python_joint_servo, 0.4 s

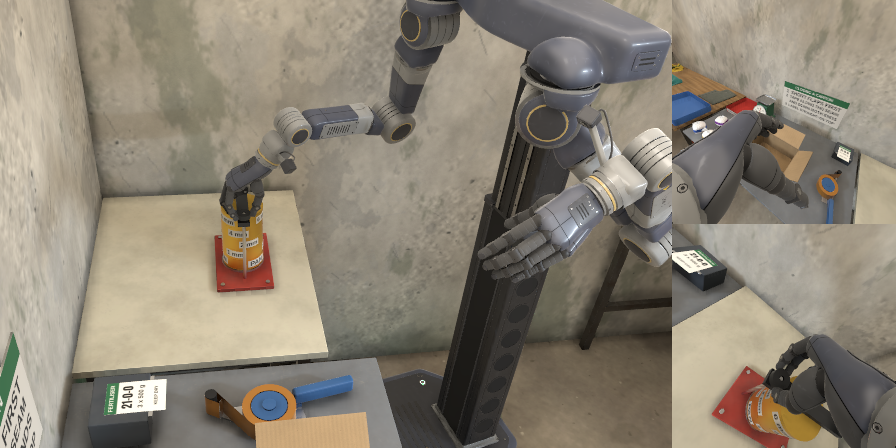R joints 78 20 -88 97 7 -63 23, 483 -241 211, 0 1 -100, 99 -14 0, 24, tips 14 27 124, 24 66 125, 6 66 125, -10 42 56, -22 41 51. L joints -43 -52 126 128 100 -83 33, 277 392 552, 50 -50 -71, -78 -62 -11, 96, tips 15 12 123, 21 -106 124, 4 -106 125, -13 -107 122, -28 -104 102. Torso joints 804. Base. Camera 828 1007 1132, -34 -73 -59, -92 38 7
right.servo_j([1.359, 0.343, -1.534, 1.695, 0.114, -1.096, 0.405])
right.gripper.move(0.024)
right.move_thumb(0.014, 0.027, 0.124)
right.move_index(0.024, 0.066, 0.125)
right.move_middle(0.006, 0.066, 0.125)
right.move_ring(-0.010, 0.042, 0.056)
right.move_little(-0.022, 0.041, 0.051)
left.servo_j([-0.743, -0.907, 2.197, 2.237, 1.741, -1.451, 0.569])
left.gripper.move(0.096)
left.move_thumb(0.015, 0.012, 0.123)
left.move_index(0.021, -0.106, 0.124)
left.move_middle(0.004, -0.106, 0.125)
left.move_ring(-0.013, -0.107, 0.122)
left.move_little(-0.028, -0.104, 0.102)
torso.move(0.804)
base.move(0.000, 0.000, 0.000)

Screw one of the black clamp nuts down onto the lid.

right.servo_j([0.827, 0.349, -1.226, 1.588, -0.278, -1.512, 1.261])
right.gripper.move(0.008)
right.move_thumb(0.017, 0.048, 0.117)
right.move_index(0.022, 0.056, 0.122)
right.move_middle(0.006, 0.057, 0.122)
right.move_ring(-0.010, 0.043, 0.056)
right.move_little(-0.021, 0.041, 0.051)
left.servo_j([-0.741, -0.902, 2.194, 2.237, 1.738, -1.451, 0.566])
torso.move(0.805)
